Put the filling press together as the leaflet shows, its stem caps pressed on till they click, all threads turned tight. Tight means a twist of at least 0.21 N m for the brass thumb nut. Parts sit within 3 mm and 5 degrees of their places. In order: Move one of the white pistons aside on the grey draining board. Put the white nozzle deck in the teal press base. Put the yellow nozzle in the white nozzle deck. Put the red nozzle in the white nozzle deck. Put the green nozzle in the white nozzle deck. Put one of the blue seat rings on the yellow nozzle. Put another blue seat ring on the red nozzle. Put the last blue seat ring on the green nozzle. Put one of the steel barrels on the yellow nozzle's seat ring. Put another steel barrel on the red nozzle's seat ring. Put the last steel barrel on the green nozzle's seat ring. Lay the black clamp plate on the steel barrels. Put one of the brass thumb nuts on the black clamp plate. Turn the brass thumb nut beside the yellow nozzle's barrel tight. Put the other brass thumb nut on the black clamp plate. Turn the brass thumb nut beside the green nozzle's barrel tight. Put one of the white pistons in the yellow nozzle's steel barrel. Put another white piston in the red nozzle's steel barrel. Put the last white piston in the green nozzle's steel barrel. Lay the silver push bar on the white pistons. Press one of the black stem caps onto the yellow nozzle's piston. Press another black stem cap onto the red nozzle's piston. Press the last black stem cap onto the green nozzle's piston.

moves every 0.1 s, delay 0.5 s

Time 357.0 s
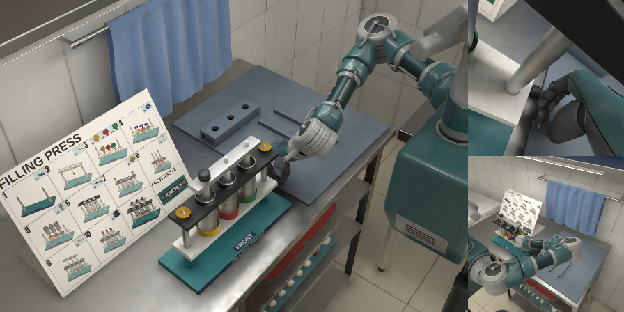C543 R525752497500600500430500572016t515531624i524561625m505563625r490540558l479540553e589677543

R506486499t502520493m500491496
R505486499t502520493i498488496
R502481499500497500500
R500472499500493500500t502521492m500490496e511479503
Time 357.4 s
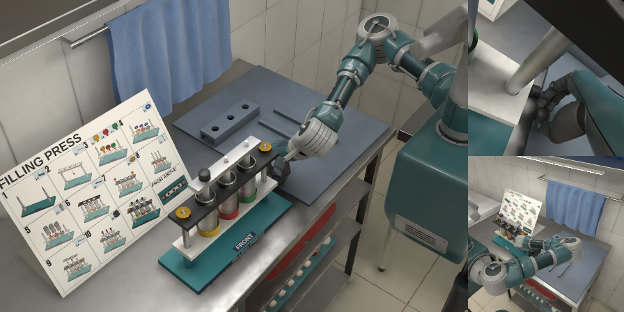C543 R526752497500600500430500572016t515531624i524560625m506563625r490541556l478541551e589677543

R496461500500488500500t503522492e517471504
R494454500500484500500i497488495e522470504
R490453500500482500500e523472503
R487456500500481500500
